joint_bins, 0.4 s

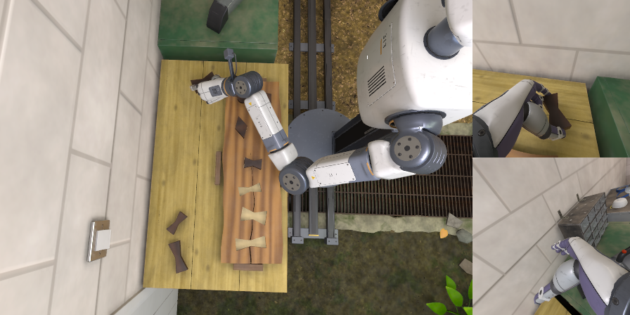R joints 56 46 -28 138 21 -110 126, 537 -250 1280, 82 36 -45, 40 -92 1, 96, tips 15 -12 123, 21 106 124, 4 106 125, -13 107 122, -28 104 102. L joints 40 8 -57 92 1 -72 100, 610 -74 934, 26 -53 -81, -89 -45 0, 53, tips 15 -1 125, 15 -93 126, 6 -45 63, -10 -42 57, -22 -42 51. Torso joints 763. Base. Camera 492 375 1974, 0 -17 -98, -100 -3 1

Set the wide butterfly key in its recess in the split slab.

130 126 126 128 127 126 128 255 128 128 128 128 128 128 128 128 128 128 128 128 128 128 128 128 129 129 129 129 128 128 100 128 128 128 128 128 128 128 128 128 128 128 128 128 128 128 128 128 131 128
